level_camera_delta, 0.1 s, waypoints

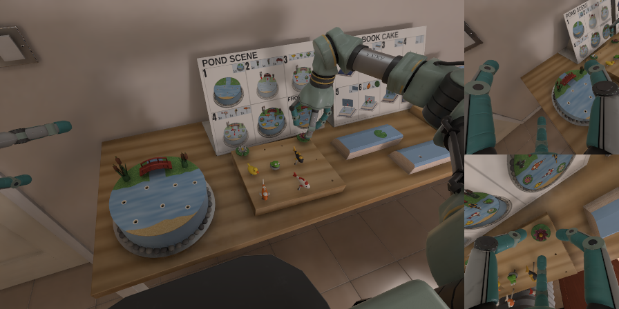R 235 457 556, 0 100 0, 75 0 -66, 56, tips 0 -36 146, 31 18 146, -31 18 146. L -336 244 273, 19 47 86, 96 -28 -6, 142, tips 0 82 147, 71 -41 147, -71 -41 147. Base. Head -19 46. Camera 551, 0 72 69, 100 0 0

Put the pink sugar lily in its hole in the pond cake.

R498500499500500500501t500500501i500501500m500500500 L500500500 B500501500
